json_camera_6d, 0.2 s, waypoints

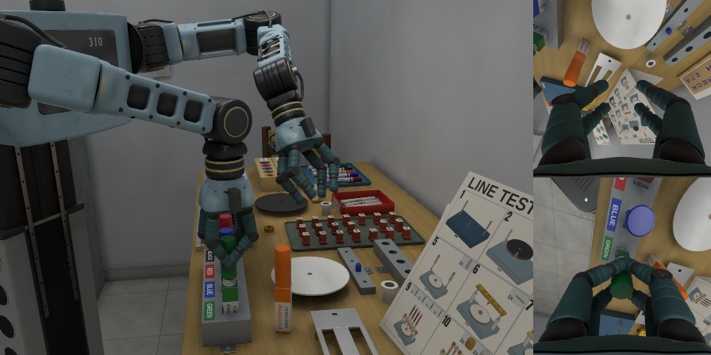R -62 124 772, 2 96 29, 92 -13 36, 0, tips 19 0 127, 19 6 132, -19 0 127, -19 -6 133. L 88 24 856, 32 94 -14, 81 -19 56, 36, tips 19 26 131, 19 -26 131, -19 -26 131, -19 26 131. Base. Camera 487, -2 -96 -29
{"right": {"position": [-0.062, 0.124, 0.772], "rotation": [-0.380, -0.261, 0.887, 0.925, -0.126, 0.359], "gripper": 0.000, "thumb": [0.019, 0.000, 0.127], "index": [0.019, 0.006, 0.132], "middle": [-0.019, 0.000, 0.127], "ring": [-0.019, -0.006, 0.133]}, "left": {"position": [0.088, 0.024, 0.856], "rotation": [-0.497, 0.295, 0.817, 0.806, -0.192, 0.560], "gripper": 0.036, "thumb": [0.019, 0.026, 0.131], "index": [0.019, -0.026, 0.131], "middle": [-0.019, -0.026, 0.131], "ring": [-0.019, 0.026, 0.131]}, "base": [0.000, 0.000, 0.000]}

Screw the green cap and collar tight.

{"right": {"position": [-0.061, 0.134, 0.775], "rotation": [-0.381, -0.260, 0.887, 0.924, -0.128, 0.359], "gripper": 0.000, "thumb": [0.018, 0.030, 0.100], "index": [0.019, -0.043, 0.072], "middle": [-0.019, -0.041, 0.077], "ring": [-0.019, 0.043, 0.069]}, "left": {"position": [0.088, 0.023, 0.855], "rotation": [-0.496, 0.294, 0.817, 0.806, -0.193, 0.559], "gripper": 0.036, "thumb": [0.019, 0.026, 0.131], "index": [0.019, -0.026, 0.131], "middle": [-0.019, -0.026, 0.131], "ring": [-0.019, 0.026, 0.131]}, "base": [0.000, 0.000, 0.000]}
